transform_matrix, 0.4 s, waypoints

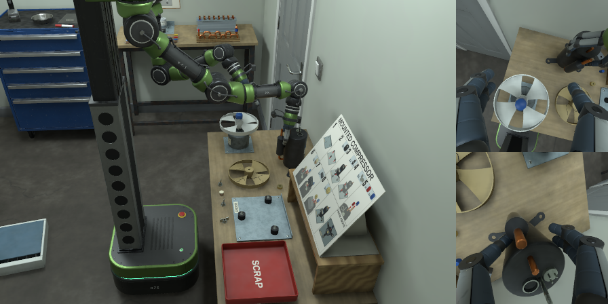R 659 -126 969, -2 29 -96, 28 92 28, 60, tips 0 -40 145, 12 35 146, -12 41 147. L 519 13 1100, 52 9 -85, 16 -99 0, 120, tips 0 69 146, 12 -68 147, -12 -68 147. Base. Camera 271 -1675 2017, 7 81 -59, 100 -8 1
right matrix: -0.959 0.282 -0.021 0.659 0.264 0.919 0.293 -0.126 0.102 0.276 -0.956 0.969; gripper: 0.060; thumb: 0.000 -0.040 0.145; index: 0.012 0.035 0.146; middle: -0.012 0.041 0.147
left matrix: 0.838 0.161 0.521 0.519 0.136 -0.987 0.085 0.013 0.528 -0.001 -0.849 1.100; gripper: 0.120; thumb: 0.000 0.069 0.146; index: 0.012 -0.068 0.147; middle: -0.012 -0.068 0.147
base: 0.000 0.000 0.000

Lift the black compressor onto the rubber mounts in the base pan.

right matrix: -0.955 0.297 -0.015 0.659 0.279 0.914 0.293 -0.125 0.101 0.275 -0.956 0.969; gripper: 0.068; thumb: 0.000 -0.045 0.146; index: 0.012 0.041 0.147; middle: -0.012 0.040 0.147
left matrix: 0.838 0.161 0.521 0.519 0.136 -0.987 0.086 0.014 0.528 -0.002 -0.849 1.100
